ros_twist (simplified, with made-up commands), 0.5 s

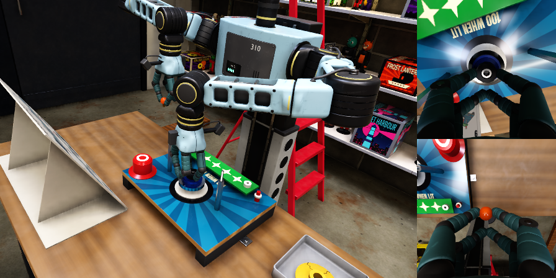R 355 -83 201, 0 0 -100, 0 -100 0, 16, tips 19 -17 131, 19 15 130, -19 6 128, -19 -6 128. L 461 141 105, 0 0 -100, 29 96 0, 26, tips 18 21 130, 19 -21 131, -19 -6 125, -19 5 125. Base. Camera 850 576 534, -63 -60 -49, -73 68 10

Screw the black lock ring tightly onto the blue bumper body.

right_twist: {linear: {x: 0.000, y: 0.000, z: 0.000}, angular: {x: 0.00, y: 0.00, z: 0.00}}
right_gripper: {position: 0.000}
right_thumb: {thumb_x: 0.000, thumb_y: 0.000, thumb_z: 0.000}
right_index: {index_x: 0.002, index_y: 0.000, index_z: 0.000}
right_middle: {middle_x: 0.000, middle_y: 0.000, middle_z: 0.000}
right_ring: {ring_x: 0.000, ring_y: 0.000, ring_z: 0.000}
left_twist: {linear: {x: -0.033, y: -0.019, z: 0.000}, angular: {x: 0.00, y: 0.00, z: -2.11}}
left_gripper: {position: 0.012}
left_thumb: {thumb_x: 0.000, thumb_y: 0.000, thumb_z: 0.000}
left_index: {index_x: 0.000, index_y: 0.000, index_z: 0.000}
left_middle: {middle_x: 0.000, middle_y: 0.000, middle_z: 0.000}
left_ring: {ring_x: 0.000, ring_y: 0.000, ring_z: 0.000}
cmd_vel: {linear: {x: 0.000, y: 0.000}, angular: {z: 0.000}}
